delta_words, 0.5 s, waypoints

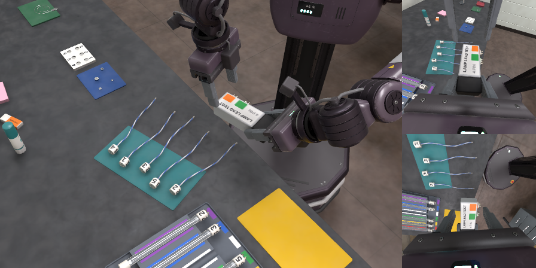R 43 624 629, 19 98 -1, 54 -9 84, 65. L 118 672 571, -55 65 53, 66 -5 75, 50. Camera 852, 0 78 63, 100 0 0

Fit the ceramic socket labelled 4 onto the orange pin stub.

R left 86 down 52 away 14 tipnear 4 ccw 27 tipleft 13 close 29 L left 40 up 1 near 47 tipnear 1 ccw 19 tipleft 2 close 10
